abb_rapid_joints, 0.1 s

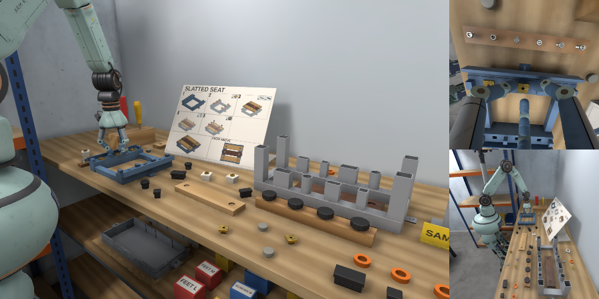R joints -25 34 117 -6 25 55, 387 188 52, 0 0 -100, 92 -40 0, 32, tips 0 -23 146, 19 12 147, -23 14 148. Torso joints 306. Base. Camera -107 -726 354, 74 60 -30, 63 -78 -2
MoveAbsJ [-25.2,33.9,116.6,-6.3,24.7,54.6], vmax, fine, tool0;
g_MoveTo 32.3;
Set_thumb [0.0,-22.9,146.2];
Set_index [19.3,12.0,146.9];
Set_middle [-22.9,13.9,148.0];
Set_torso [306.4];
Set_base [0.0,0.0,0.0];

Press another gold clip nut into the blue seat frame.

MoveAbsJ [-24.4,31.1,117.9,-5.8,26.2,53.2], vmax, fine, tool0;
g_MoveTo 45.3;
Set_thumb [0.0,-28.9,147.2];
Set_index [27.3,16.0,147.9];
Set_middle [-23.9,13.9,147.0];
